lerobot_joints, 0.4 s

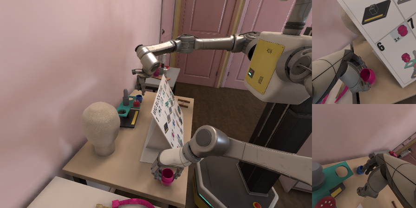R joints 83 22 -73 60 -128 103 -66, 723 -61 149, 2 -1 -100, 44 -90 2, 50, tips 13 17 134, 25 83 135, 7 84 135, -11 84 131. L joints 16 83 -49 123 27 -44 66, 528 417 50, 0 0 -100, -100 6 0, 40, tips 14 -21 134, 25 -78 135, 6 -77 135, -11 -77 131. Torso joints 657. Base. Camera 556 786 558, 7 -86 -50, -99 -11 5
{"right_j1.pos": 83.5, "right_j2.pos": 22.0, "right_j3.pos": -73.2, "right_j4.pos": 59.7, "right_j5.pos": -128.5, "right_j6.pos": 102.9, "right_j7.pos": -65.7, "right_grip.pos": 48, "right_thumb_x.pos": 13.1, "right_thumb_y.pos": 17.3, "right_thumb_z.pos": 133.9, "right_index_x.pos": 25.2, "right_index_y.pos": 83.2, "right_index_z.pos": 135.3, "right_middle_x.pos": 6.7, "right_middle_y.pos": 83.8, "right_middle_z.pos": 135.0, "right_ring_x.pos": -11.3, "right_ring_y.pos": 84.1, "right_ring_z.pos": 131.3, "left_j1.pos": 15.5, "left_j2.pos": 82.5, "left_j3.pos": -48.7, "left_j4.pos": 123.0, "left_j5.pos": 27.1, "left_j6.pos": -43.6, "left_j7.pos": 65.5, "left_grip.pos": 39, "left_thumb_x.pos": 13.7, "left_thumb_y.pos": -21.0, "left_thumb_z.pos": 134.0, "left_index_x.pos": 24.7, "left_index_y.pos": -77.9, "left_index_z.pos": 135.4, "left_middle_x.pos": 6.3, "left_middle_y.pos": -77.5, "left_middle_z.pos": 135.5, "left_ring_x.pos": -11.3, "left_ring_y.pos": -76.9, "left_ring_z.pos": 131.4, "t1.pos": 657.4, "forward.pos": 0.0, "left.pos": 0.0, "turn_left.pos": 0.0}

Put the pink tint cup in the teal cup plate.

{"right_j1.pos": 83.4, "right_j2.pos": 22.1, "right_j3.pos": -73.2, "right_j4.pos": 59.8, "right_j5.pos": -128.5, "right_j6.pos": 102.9, "right_j7.pos": -65.7, "right_grip.pos": 48, "right_thumb_x.pos": 13.5, "right_thumb_y.pos": 16.5, "right_thumb_z.pos": 134.1, "right_index_x.pos": 25.1, "right_index_y.pos": 82.8, "right_index_z.pos": 135.4, "right_middle_x.pos": 6.7, "right_middle_y.pos": 83.8, "right_middle_z.pos": 135.0, "right_ring_x.pos": -11.2, "right_ring_y.pos": 84.3, "right_ring_z.pos": 131.3, "left_j1.pos": 16.5, "left_j2.pos": 84.2, "left_j3.pos": -48.3, "left_j4.pos": 124.4, "left_j5.pos": 29.1, "left_j6.pos": -44.1, "left_j7.pos": 65.4, "left_grip.pos": 23, "left_thumb_x.pos": 14.7, "left_thumb_y.pos": -32.6, "left_thumb_z.pos": 132.0, "left_index_x.pos": 24.7, "left_index_y.pos": -73.7, "left_index_z.pos": 134.4, "left_middle_x.pos": 6.3, "left_middle_y.pos": -75.3, "left_middle_z.pos": 134.2, "left_ring_x.pos": -11.3, "left_ring_y.pos": -74.0, "left_ring_z.pos": 131.4, "t1.pos": 657.4, "forward.pos": 0.0, "left.pos": 0.0, "turn_left.pos": 0.0}
